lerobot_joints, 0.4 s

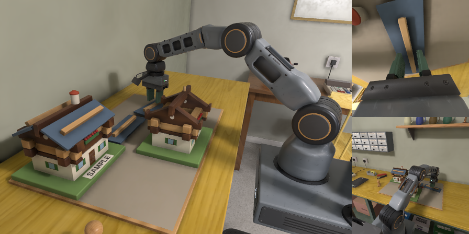R joints 17 48 64 0 68 -95, 618 -168 907, 0 0 -100, 98 -21 0, 30. Torso joints 439. Base. Camera 254 710 1289, 26 -86 -44, -95 -32 6
{"j1.pos": 16.8, "j2.pos": 48.0, "j3.pos": 63.7, "j4.pos": 0.2, "j5.pos": 68.2, "j6.pos": -95.0, "grip.pos": 32, "t1.pos": 438.5, "forward.pos": 0.0, "left.pos": 0.0, "turn_left.pos": 0.0}

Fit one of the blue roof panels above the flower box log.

{"j1.pos": 16.8, "j2.pos": 49.1, "j3.pos": 65.1, "j4.pos": 0.2, "j5.pos": 65.8, "j6.pos": -95.0, "grip.pos": 32, "t1.pos": 438.5, "forward.pos": 0.0, "left.pos": 0.0, "turn_left.pos": 0.0}
